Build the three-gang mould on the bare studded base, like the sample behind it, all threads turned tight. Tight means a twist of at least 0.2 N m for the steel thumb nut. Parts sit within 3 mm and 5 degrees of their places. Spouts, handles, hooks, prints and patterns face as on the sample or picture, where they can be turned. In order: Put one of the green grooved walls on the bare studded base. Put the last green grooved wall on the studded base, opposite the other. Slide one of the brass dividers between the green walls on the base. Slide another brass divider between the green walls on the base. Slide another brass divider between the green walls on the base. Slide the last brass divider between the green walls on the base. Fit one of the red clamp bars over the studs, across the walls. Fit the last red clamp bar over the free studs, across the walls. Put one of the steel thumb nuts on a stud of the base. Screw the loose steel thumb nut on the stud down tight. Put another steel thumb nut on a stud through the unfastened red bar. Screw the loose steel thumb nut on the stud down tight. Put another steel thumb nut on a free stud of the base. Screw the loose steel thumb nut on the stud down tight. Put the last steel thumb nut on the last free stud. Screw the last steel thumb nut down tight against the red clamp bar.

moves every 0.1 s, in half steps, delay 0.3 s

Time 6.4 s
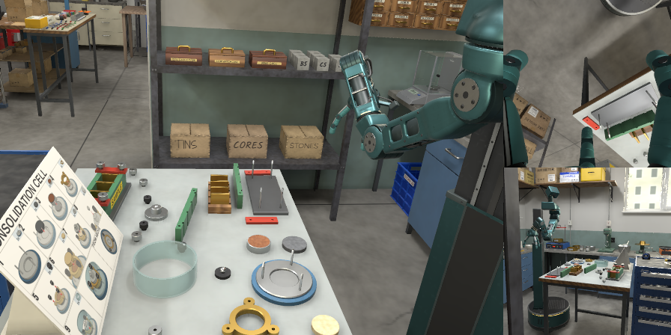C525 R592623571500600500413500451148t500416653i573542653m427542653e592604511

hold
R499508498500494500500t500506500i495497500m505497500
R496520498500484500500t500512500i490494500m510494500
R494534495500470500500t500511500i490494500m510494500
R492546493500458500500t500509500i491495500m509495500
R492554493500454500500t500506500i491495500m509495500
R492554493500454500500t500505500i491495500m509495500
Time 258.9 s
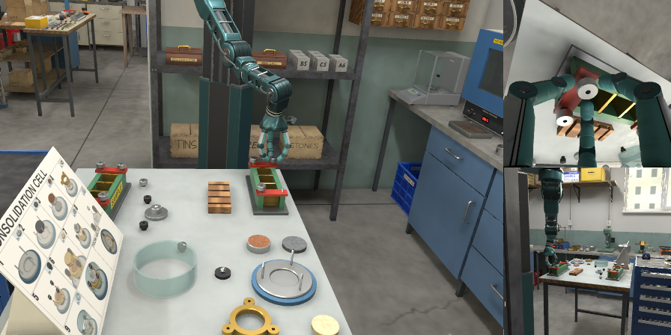C525 R528655594506598479523479405035t500474652i522513652m477513652e492578642

R499500498500378500500
R499500498498378501500
R499500498498380501500
R502500499498380501500
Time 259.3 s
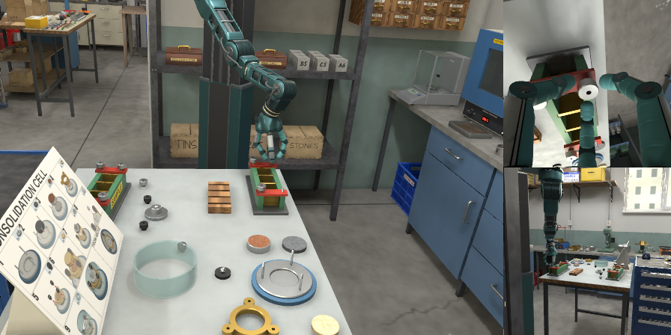C525 R528655594519598491588479457036t500474652i523513652m477513652e494578643

R502500499498380501500
R502500499500378500500
R502500499500378500500
R502500499500378500500t500503500i498499500m502499500
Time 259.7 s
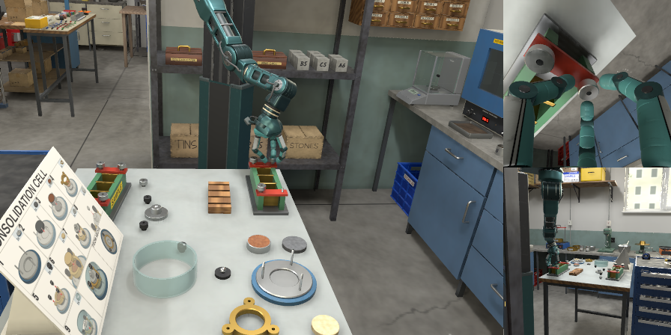C525 R528655594519598509589479541036t500474652i523513652m477513652e492583647

R503500500498380501500t500505500i496498500m504498500
R503500500497388500500
R500500500499430498500t500504500i496498500m504498500
R497500500499474498500t500502499i497498499m503498499
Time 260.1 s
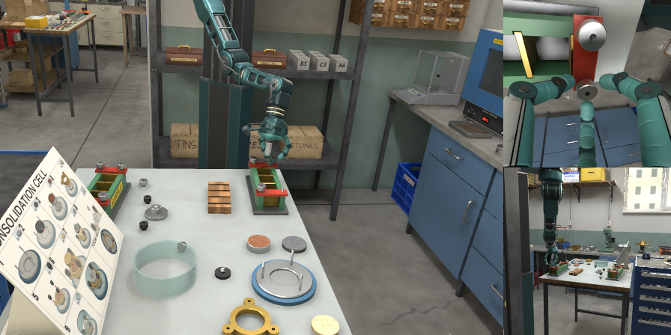C525 R528655594505598521523478595035t500475652i523513652m477513652e489588651

R497500500500496500500t500509496i489494494m511494495
Rt500512494i485492492m514492492
Rt500509496i490494495m511494494
R498498501500508500500t500510496i489494495m512493494
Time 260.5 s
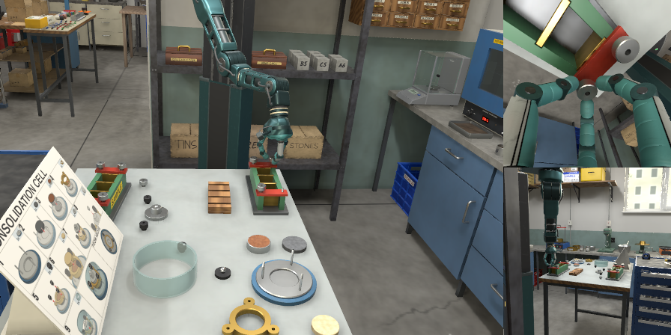C525 R528655594494598519471480594026t500479652i518511652m481511652e487590652

R496498501500550500500i488493494m513492493
R496498501502594499500
R496498501502616499500t500511495m514492492
R497498502500622500500t500512494i486492492m516491491
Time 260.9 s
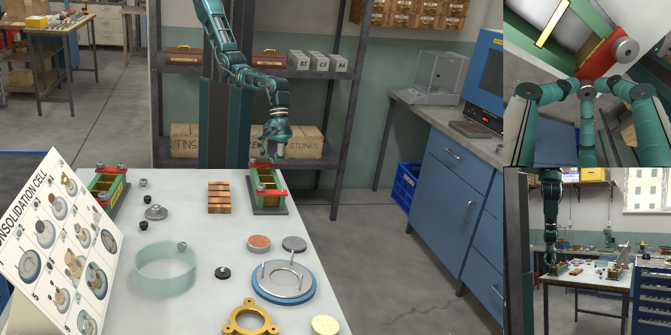C525 R528655594495598520473480594022t500481651i516509651m483510651e487590652

R497498502501622502500t500513493i485491491m517490490
R497498502501620502500t500514494i484491491m518489490
R497498502500620500500
R500498503500622500500t500514494i483490490m519489489
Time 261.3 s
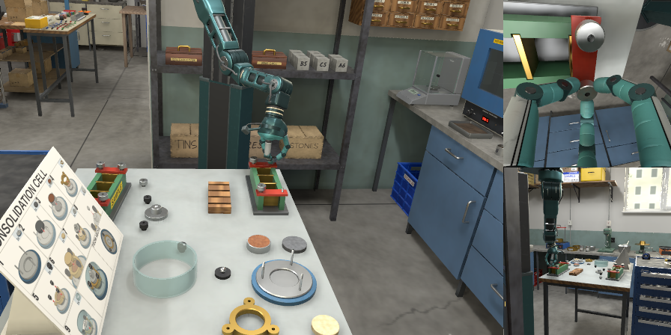C525 R528655594511598518546479586021t500481651i516509651m483510651e490588651

R500498503502622499500
R498498501502620499500t500513494i484491491m517490490
R498498501502620499500t500512494i485492492m516490491
R500498500502622499500
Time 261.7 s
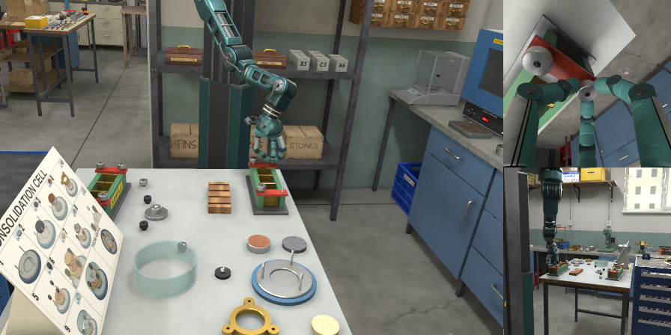C525 R528655594521598503596479519021t500482651i516509651m483510651e493582647

R500498500502622499500t500511495i486492492m515491492
R500498500500622500500m514491492
R502498499499622498500t500510495
R502500499500622497500
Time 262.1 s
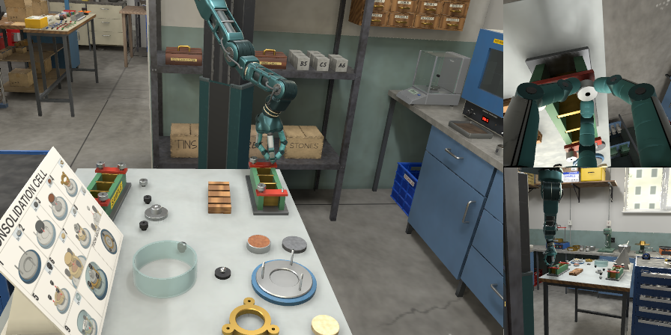C525 R528656594516598487576479438021t500482651i516509651m483510651e494578643

R500498497500622497500
R500498497500622497500
R500500497499622498500t500512495i485492492m515491492
R498500497499622498500
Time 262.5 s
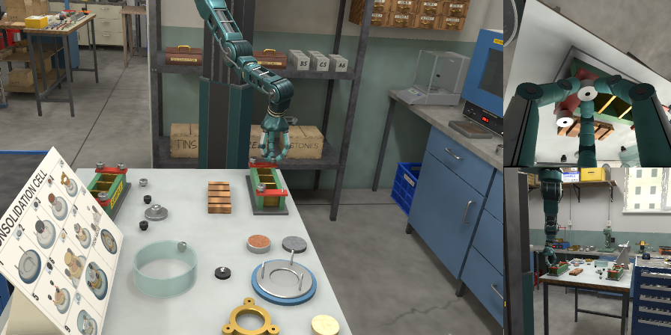C525 R528656594500598479501479402021t500481651i516509651m483510651e492579642

R498498497499624498500
R498500497499624498500
R498500497497622500500
R496498498497622500500i486492492m514492492
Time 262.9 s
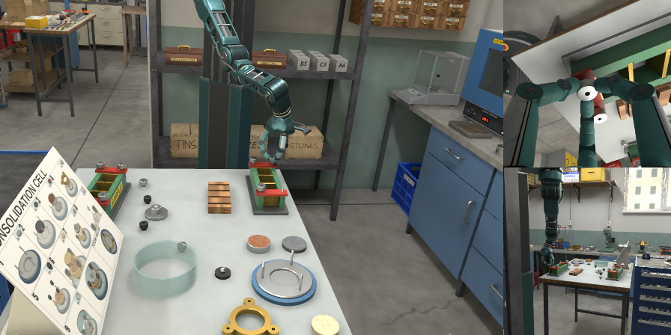C525 R528656594483598487425479437021t500481651i516509651m483510651e489583645

R496500498497622500500
R496500498497614500500t500509496i490494495m510494495
R496498498497574500500t500503499i497498499m504498499
R497498500497524500500t500499500i501500500m499500500
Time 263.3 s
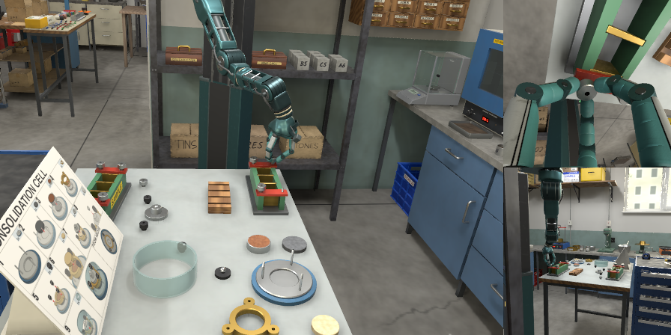C525 R528655594479598505404479519021t500481652i516509651m483510651e487588649

R498500501497458500500t500499500i501501500
R500500503497406500500t500499500i502501500m499501500
R500500503498382501500t500499500i502501500m498501500
R500500503500378500500t500498499i503502500m497502500
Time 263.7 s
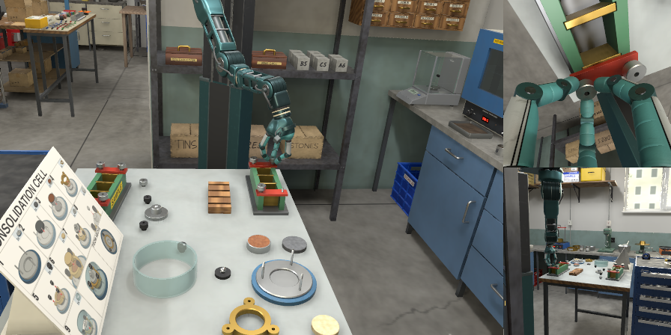C525 R528655594485598515427479565023t500479652i516509651m482510652e486590651

R500500503500378500500i502501500m498501500
R500500503499380498500t500499499
R498500501499380498500i501501500
R497500500500378500500t500499500i502501500m499501500
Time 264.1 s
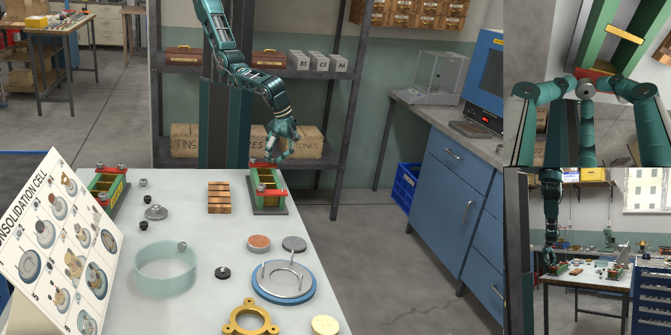C525 R528655594479598499402479497029t500476652i519511651m480511652e486588649

R497498500501378502500t500499501i502501501m498501501
R500498500500378500500t500499501i502501501
R498500501500380500500t500499501
R498500501498380501500
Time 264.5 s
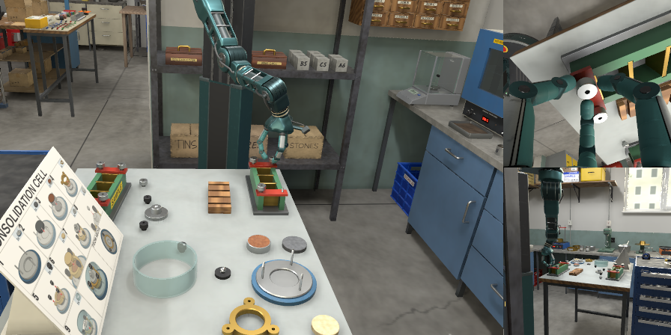C525 R528656594488598483440479423032t500475651i521512651m479512652e489583645

R497498500498378501500
R497500500501378502500
R499500498501378502500
R500498497500378500500
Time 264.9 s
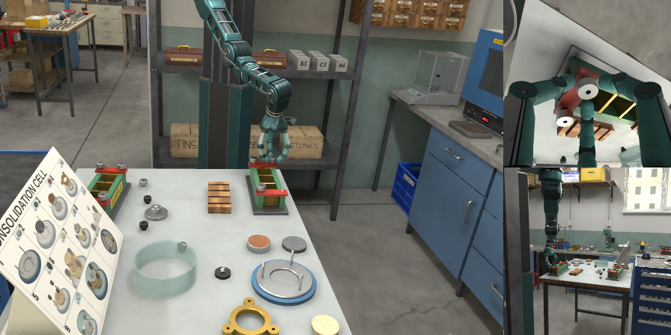C525 R528656594505598479522478405035t500474653i522513652m478513653e492578642

R500500500498378501500
R499500498498378501500
R499500498498378501500
R502500499498380501500
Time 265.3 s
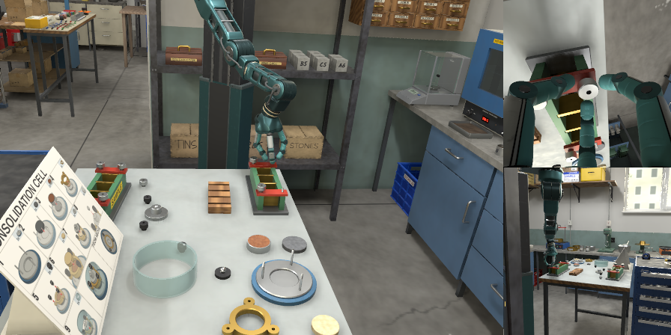C525 R528656594520598491588478457035t500474653i522513652m478513653e494578643

R502500499498380501500
R502500499500378500500
R502500499500380500500
R502500499498380501500t500503500i498499500m503498500
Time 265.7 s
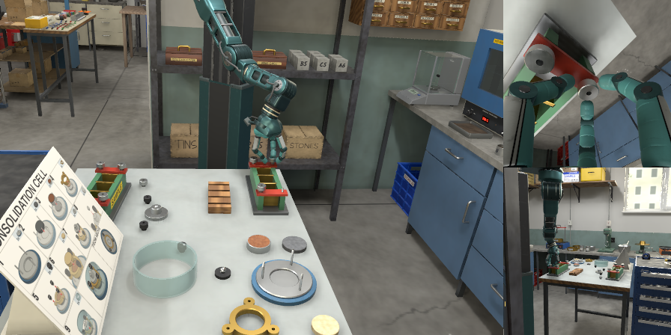C525 R528655594519598509588479542035t500474653i522513652m478513653e492583647

R501500502498380501500t500505500i496498500m505497500
R503500500500386500500t500505500
R500500500499428498500t500502499i499499499m502499499
R499500498t500507497i492496497m508495496
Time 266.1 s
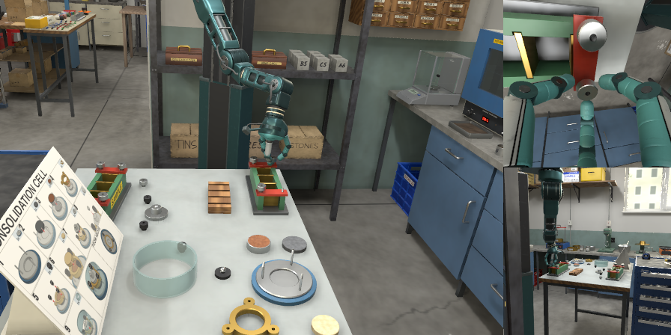C525 R528656594505598520524479595034t500474653i522513652m478513653e489588651

R497500500500496500500t500512495i485491493m516491492
Rt500509496i489494495m513493494
Rt500510496i489494495m514492493
R497498500500510500500
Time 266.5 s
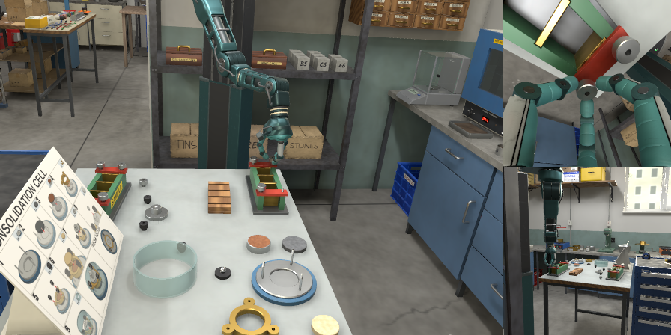C525 R528656594494598519471480594025t500479652i518510651m482510652e487590652

R496500501500550500500t500509496i490494495m513492493
R496500501500594500500
R496500501500616500500t500510496i489494494m514492492
R494500502500620500500t500511496i488493494m515491492
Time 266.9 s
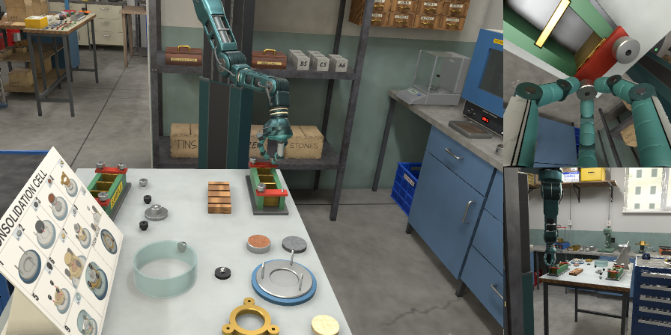C525 R528656594495598520473479594021t500481651i516509651m483510652e487590652

R497500502502622499500i487493493
R497500502503622500500i488493494
R497500502503622500500t500509496i489494494m514492493
R498500504500620500500t500508496i490495495m513492494
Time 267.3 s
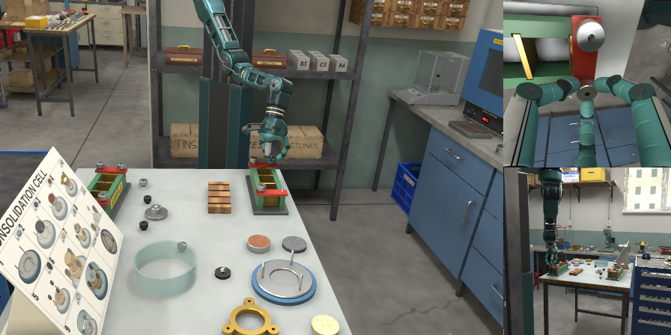C525 R528656594510598518546479586021t500481652i516509651m483510652e490588651

R498498504500620500500t500507497i490495496m512493495
R500500503502620499500i491496496m511493495
R500500503502622499500i491496496
R501500502502622499500t500506498i491496496m510494495
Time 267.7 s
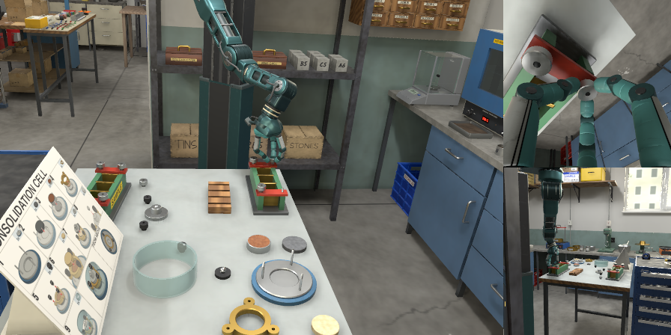C525 R528656594521598503596479519021t500481652i516509651m483510652e493582647

R500500500502620499500i492496496
R500500500502620499500t500505498i492497497m509494496
R502500499502622499500i493497497m508495496
R502500499500622497500i493497497
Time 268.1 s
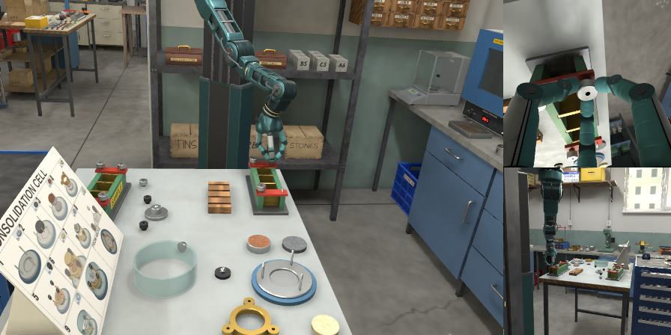C525 R528656594516598486575478438022t500481652i516510651m483510652e494578643

R502500499500622497500t500504498i493497497m507496496
R500500497500622497500i493497497
R500500497499622498500i493497497
R500500497499622498500t500506498i491496496m508495496
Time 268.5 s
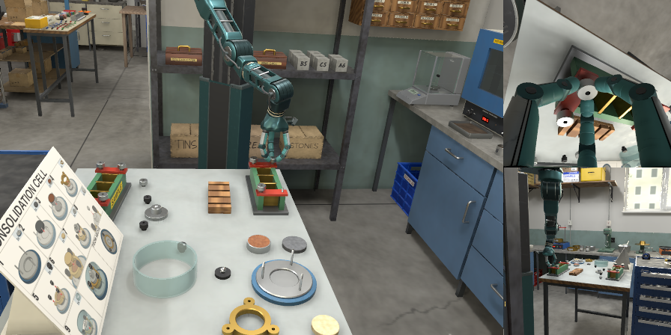C525 R528656594500598479501479402022t500480652i517510652m483510652e492578642

R499500496499622498500t500508497i489495495m510494495
R499500496499622498500t500509496i488494494m511493494
R499500496499622498500i489495494
R498500497497622500500i489495495m510494495
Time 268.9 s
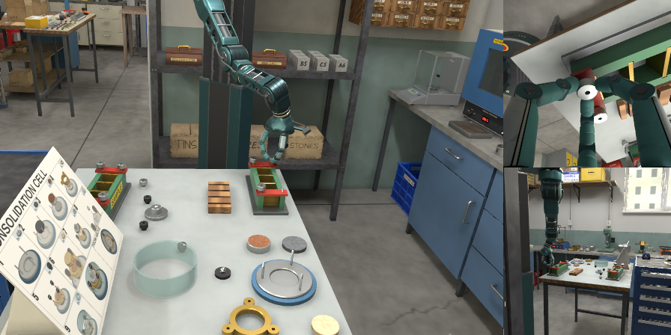C525 R528656594483598487425479437022t500480652i517510652m484509652e489584645

R496500495497622500500
R496500495497614500500t500507497i492496496m508495496
R498500497496574498500t500502499i497499499m503498499
R497500500497522500500t500499500i501500500m499500500
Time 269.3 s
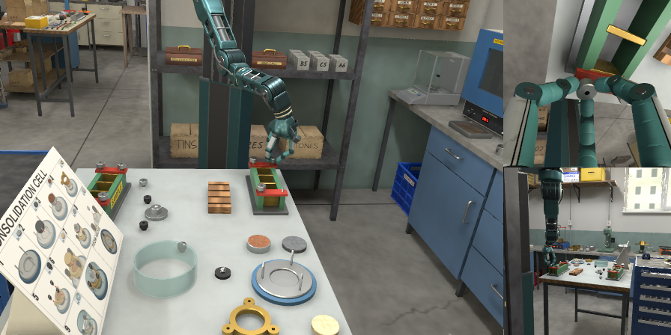C525 R528656594479598505404478519022t500480652i516509651m484509652e487588649

R498500501498458501500t500498500i501501500
R498500501498408501500t500498500i502501500m499501500
R501500502497384500500t500499500i502501500m498501500
R501500502499378498500t500498500i503502500m497502500
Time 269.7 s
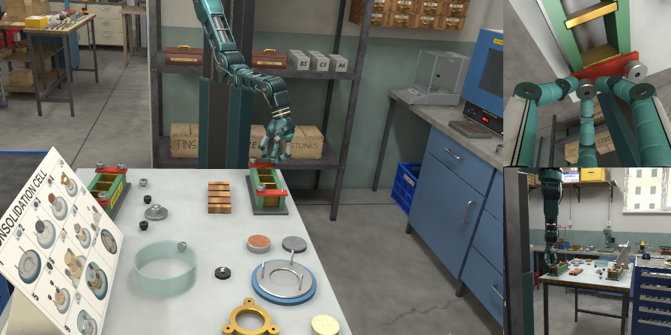C525 R528656594485598514427479565024t500479652i517510651m483510652e486590651

R501498502500378500500
R500498503500378500500
R498498501499380498500i501501500m498501500
R498500501500378500500i502501501m498501500
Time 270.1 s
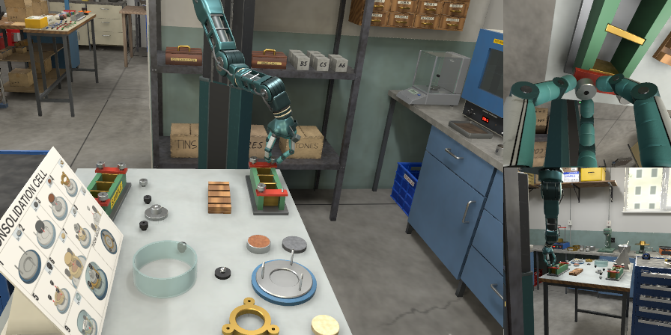C525 R528656594479598499402479497029t500476652i519511651m481511652e486588649

R497500500500378500500m498501500
R500498500500378500500t500499500i502501501
R498500501500380500500
R498500501500380500500
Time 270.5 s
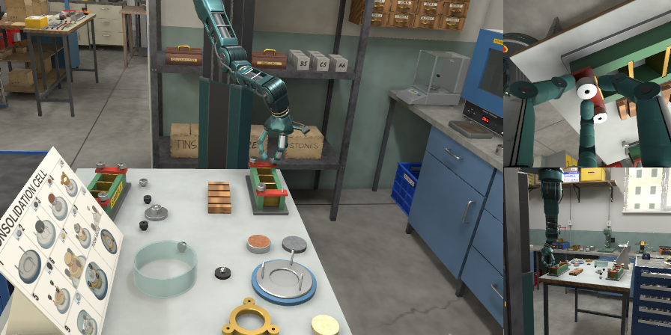C525 R528656594487598483441479422033t500474652i521512652m479512652e489583645

R497498500498378501500
R497498500500380503500
R499500498500378503500
R500500497500378500500
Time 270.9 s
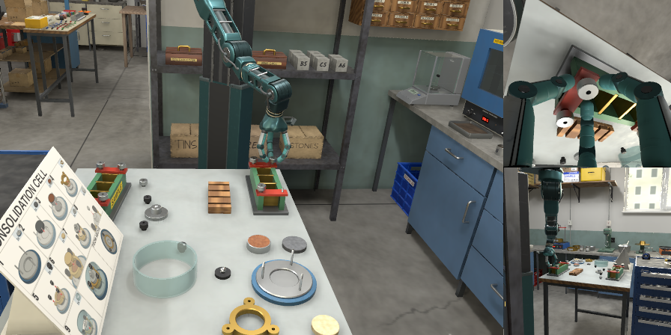C525 R528656594506598479523478405036t500473652i522513652m478513652e492578642

R499500498500380500500
R499500498498380501500
R499500498498380501500
R502500499498378501500
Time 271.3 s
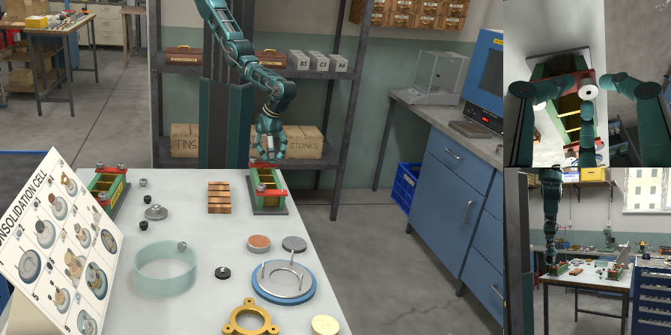C525 R528656594519598491588478458036t500473652i523513652m478513652e494578643

R502500499498378501500
R502500499498378501500
R502500499500378500500
R503500500500380500500t500503500i498499500m502499500
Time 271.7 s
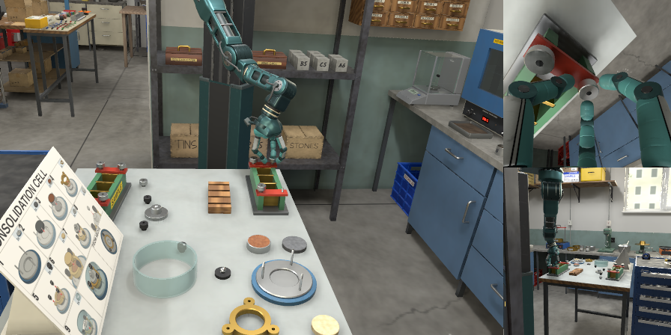C525 R528656594520598509588479541036t500473652i523513652m478513652e492583647

R503500500498380501500t500505500i496498500m504498500
R502500499497388500500i496497500
R499500498499428498500t500502500i498499500m502499500
Rt500507497i491495496m509495496
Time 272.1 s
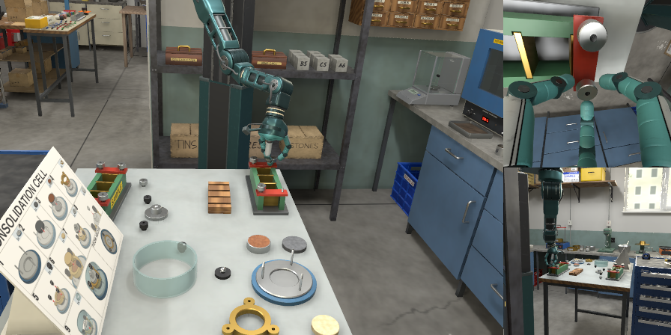C525 R528656594505598521524479595035t500474652i522513652m478513652e489588651

R498500501500496500500t500502500i498499500m502499500
Rt500504499i495497498m506497498
R498500501500508500500t500508497i490494495m512493494
R496500501501550502500t500511495i487492493m515492492
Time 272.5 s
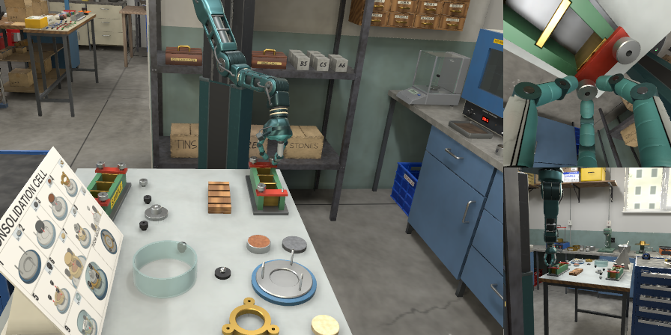C525 R528656593495598520471480594025t500479652i518510652m481511652e487590652

R496500501503596500500t500509496i489494495m512493494
R496500501500618500500
R496500501500620500500i489494494m513492493
R497500502500620500500t500510496i488493494m514492493
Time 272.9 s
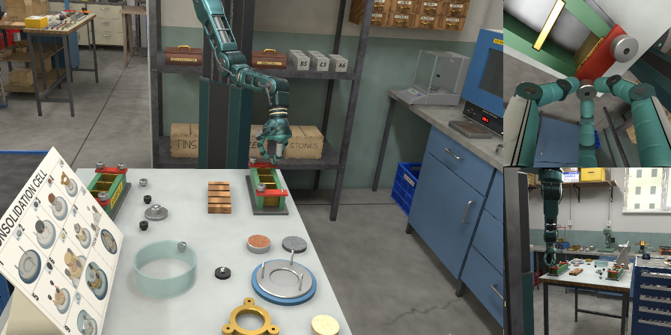C525 R528656594497598520485479597022t500480652i516509651m483510652e488590652

R497500502500622500500i488493493
R497500502501622502500
R500500503503622500500t500509496i488493494
R500500503502620499500t500508496i489494494m513492493
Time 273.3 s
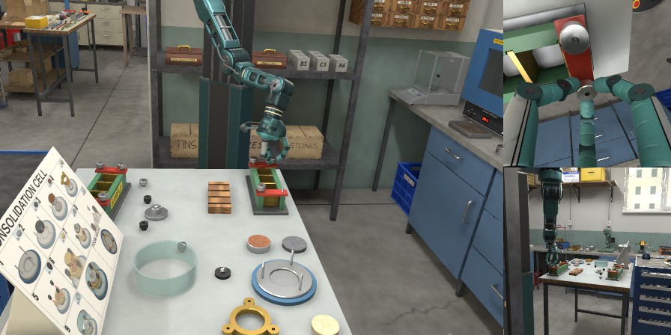C525 R528656594514598515564479574022t500481651i516509651m483510652e491586650

R500500503500620500500
R500500503500620500500
R500500500502620499500t500509496i487493494m514492493
R500500500502620499500t500510496i486492493m515491492
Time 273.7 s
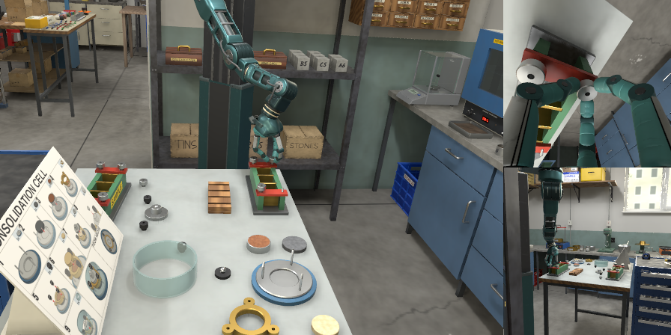C525 R528656594521598499598479497021t500481651i516509651m483510652e494581645

R500498500500622497500t500511495i485492492
R502500499500622497500t500510495
R502500499500622497500i486492492
R500500497500622497500
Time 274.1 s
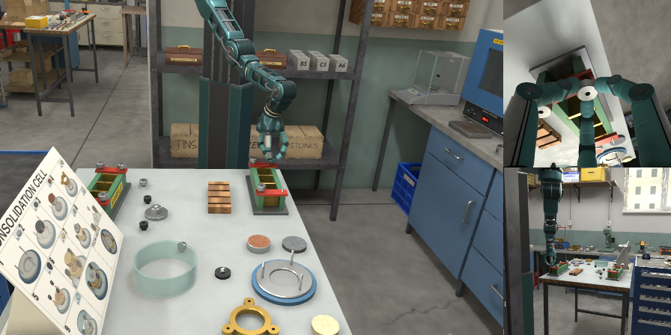C525 R528656594512598483561479423021t500481651i516509651m483510652e494577642

R500500497500624497500
R500500497499622498500
R499500496499622498500t500511495i485492492
R498500497499622498500i485491492
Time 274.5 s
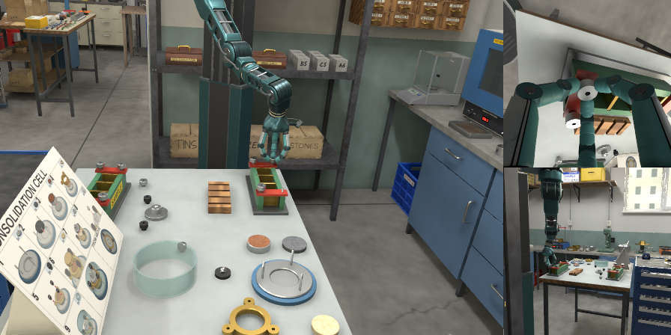C525 R528656594495598479480479404021t500481651i516509651m483510651e491580642

R498500497499622498500m515491491
R498500497499622498500
R496500498498622497500t500512495
R496500498497622500500
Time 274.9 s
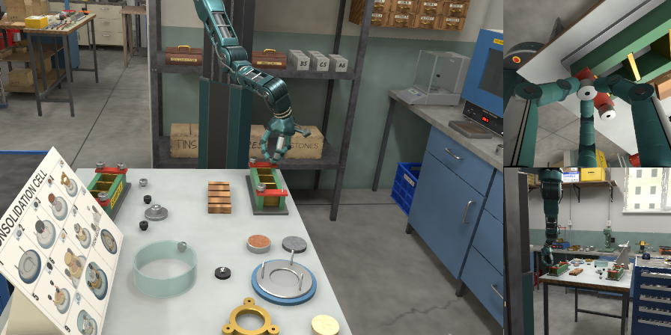C525 R528656594481598491413479455021t500481651i516509651m484509651e488585646

R496500498497614500500t500509496i488493494m512493494
R496500498497574500500t500503498i496498498m504498498
R497500500497522500500t500499500i501500500m499500500
R498500501498458501500t500499500i501501500
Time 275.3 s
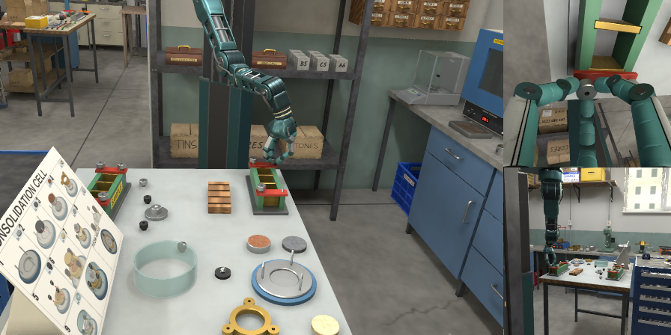C525 R528656594481598509410479539021t500480651i516509651m484509651e486589650

R500500503498408501500t500499500i502501500m499501500
R501500502499382498500t500499500i502501500m498501500
R501500502499378498500t500499499i503502500m497502500
R500498503499378498500t500499499i502501500m498501500
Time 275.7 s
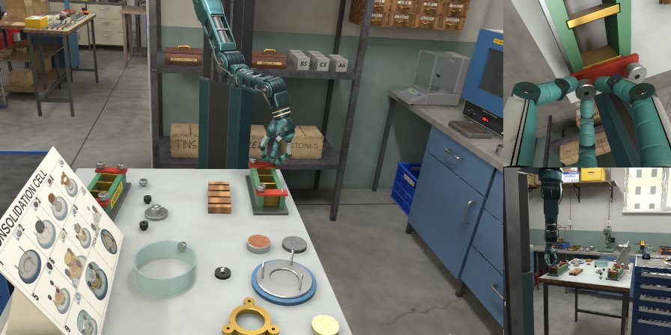C525 R528656594483598513420479556025t500478652i517510651m482510652e486589651

R500498503500378500500
R500498500500378500500i502501500m499501500
R500500500500380500500t500499501
R497500500500380500500i502501501m498501501
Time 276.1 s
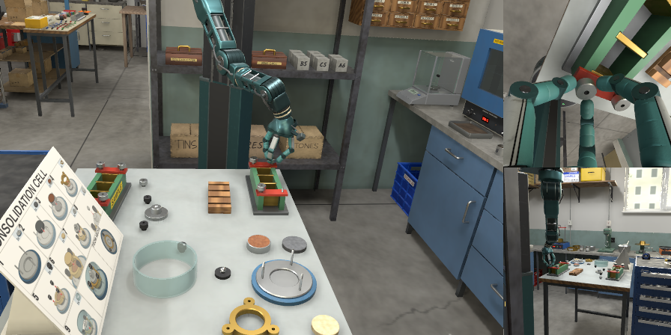C525 R528656594480598494405479475030t500476651i519511651m480512652e487587648

R497500500500380500500t500499501i502501501
R498498501500378500500t500499501
R497498502500378500500m499501500
R497498500500378500500
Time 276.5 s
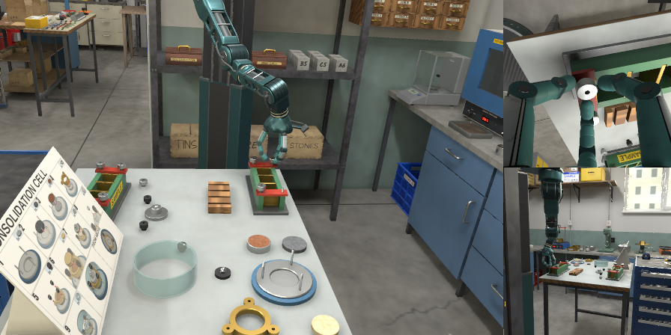C525 R528656594491598480459479411033t500475652i521512652m479512652e490582643

R497500500500380503500
R499500498498378501500
R500500500500378500500
R499500498500380500500
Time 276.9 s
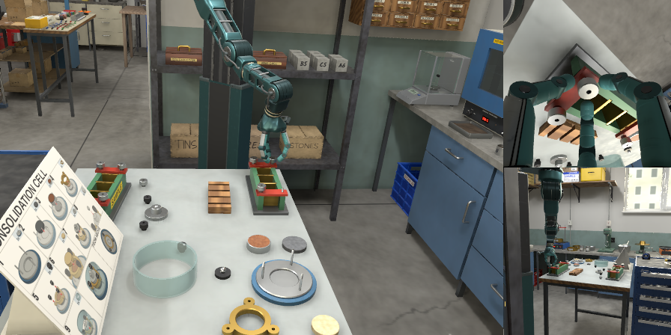C525 R527656594510598481543478412035t500474653i522513652m477513652e493578642

R500500497498378501500
R500500497498378501500
R502500499498380501500
R502500499498380501500
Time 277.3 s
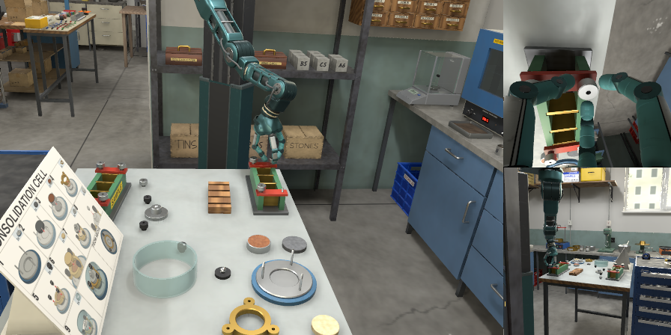C525 R528656594521598495595478478036t500474653i522513652m477513652e494579644

R502500499498380501500
R502500499498378501500
R501502502500378500500t500503500i498499500m502499500
R500500500500380500500t500506500i496498500m504498500
